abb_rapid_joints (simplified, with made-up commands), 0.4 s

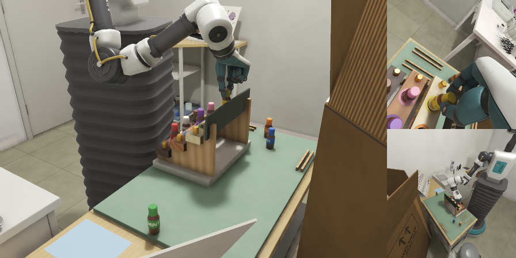R joints 13 20 113 58 -103 -49, 418 -211 203, 0 0 -100, 29 96 0, 6, tips 16 31 124, 16 60 126, 7 45 63, -10 43 56, -22 42 51. Torso joints 450. Base. Camera 586 -1083 513, -27 86 -43, 96 29 0
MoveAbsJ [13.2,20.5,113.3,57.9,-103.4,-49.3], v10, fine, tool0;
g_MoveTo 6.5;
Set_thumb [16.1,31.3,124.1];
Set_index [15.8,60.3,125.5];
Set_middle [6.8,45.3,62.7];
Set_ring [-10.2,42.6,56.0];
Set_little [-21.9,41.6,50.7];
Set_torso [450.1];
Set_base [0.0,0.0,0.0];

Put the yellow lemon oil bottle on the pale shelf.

MoveAbsJ [12.3,19.7,111.8,56.6,-102.2,-51.3], v40, fine, tool0;
g_MoveTo 0.0;
Set_thumb [17.4,42.1,121.1];
Set_index [17.6,50.0,122.1];
Set_middle [6.8,44.9,62.9];
Set_ring [-10.5,42.1,55.8];
Set_little [-21.5,41.6,50.6];
Set_base [0.0,-0.1,0.0];
